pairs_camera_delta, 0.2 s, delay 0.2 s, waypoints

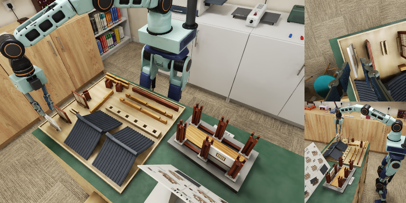R -453 30 789, 2 74 67, 57 -56 60, 30. Base. Camera 691, -6 -69 -72

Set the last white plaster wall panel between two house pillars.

position x=-1 y=+3 z=+2 rotation rx=-0.1 ry=-0.1 rz=+0.1 | base forward=+0 left=-1 turn_left=+0.0
